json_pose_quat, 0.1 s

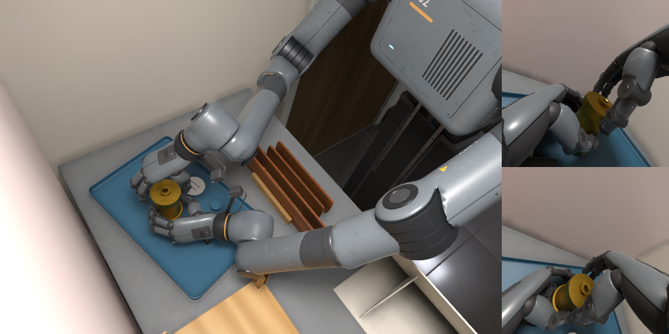R 616 -106 103, -1 -1 -100, 97 -25 -1, 71, tips 16 2 123, 28 90 125, 6 89 124, -13 42 58. L 616 -101 50, 17 -91 -37, -98 -19 1, 48, tips 16 -14 123, 26 -78 124, 6 -79 125, -14 -43 57. Base. Camera 723 312 832, -35 -45 -82, -87 47 12
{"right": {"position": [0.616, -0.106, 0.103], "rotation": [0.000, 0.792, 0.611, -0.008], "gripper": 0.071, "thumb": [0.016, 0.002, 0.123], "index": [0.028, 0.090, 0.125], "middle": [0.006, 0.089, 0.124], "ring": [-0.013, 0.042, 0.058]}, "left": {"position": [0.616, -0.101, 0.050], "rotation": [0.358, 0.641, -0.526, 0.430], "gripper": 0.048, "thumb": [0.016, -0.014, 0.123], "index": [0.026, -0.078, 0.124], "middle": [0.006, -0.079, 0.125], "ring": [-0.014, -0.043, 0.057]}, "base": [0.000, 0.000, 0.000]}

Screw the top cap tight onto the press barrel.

{"right": {"position": [0.617, -0.106, 0.103], "rotation": [-0.002, 0.641, 0.768, -0.008], "gripper": 0.078, "thumb": [0.016, -0.001, 0.123], "index": [0.028, 0.093, 0.125], "middle": [0.006, 0.094, 0.124], "ring": [-0.013, 0.041, 0.064]}, "left": {"position": [0.615, -0.101, 0.050], "rotation": [0.359, 0.641, -0.525, 0.430], "gripper": 0.034, "thumb": [0.023, -0.055, 0.112], "index": [0.025, -0.057, 0.119], "middle": [0.006, -0.058, 0.119], "ring": [-0.013, -0.043, 0.057]}}
